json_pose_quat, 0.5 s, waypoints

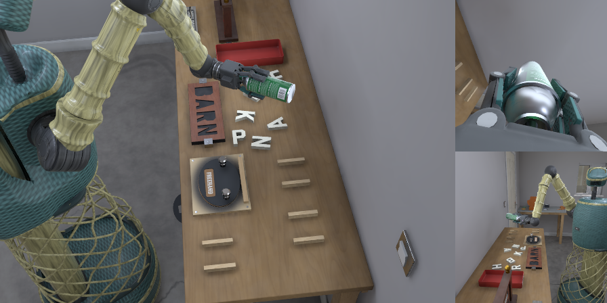R 726 -301 320, 51 -86 -1, 1 0 100, 64. Camera 6 -1323 1470, 31 56 -77, 85 -53 -4
{"arm": {"position": [0.726, -0.301, 0.320], "rotation": [0.680, 0.683, 0.188, 0.186], "gripper": 0.064}}

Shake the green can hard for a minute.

{"arm": {"position": [0.641, -0.162, 0.321], "rotation": [0.681, 0.682, 0.190, 0.187], "gripper": 0.054}}
